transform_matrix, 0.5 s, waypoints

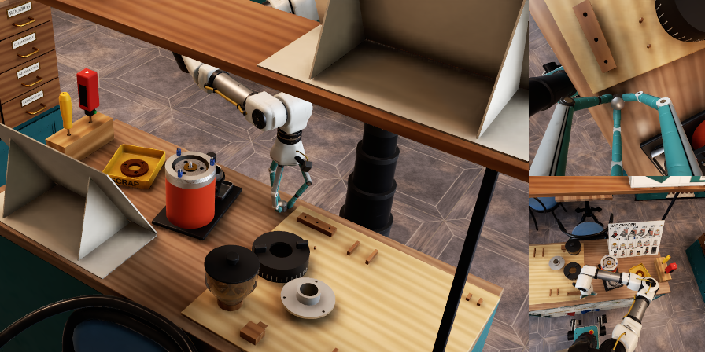R 369 -92 855, 0 0 -100, 59 -81 0, 19, tips 0 -15 198, 15 9 199, -14 8 199. Base. Camera 1653 625 1991, -70 -42 -58, -55 83 6
matrix: 0.808 0.589 0.001 0.369 0.589 -0.808 0.000 -0.092 0.001 0.000 -1.000 0.855; gripper: 0.019; thumb: 0.000 -0.015 0.198; index: 0.015 0.009 0.199; middle: -0.014 0.008 0.199
base: 0.000 0.000 0.000

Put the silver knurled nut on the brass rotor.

matrix: 0.351 0.936 0.004 0.452 0.936 -0.351 -0.002 -0.171 0.000 0.004 -1.000 1.014; gripper: 0.004; thumb: 0.000 -0.003 0.195; index: -0.003 -0.001 0.192; middle: 0.002 0.000 0.193
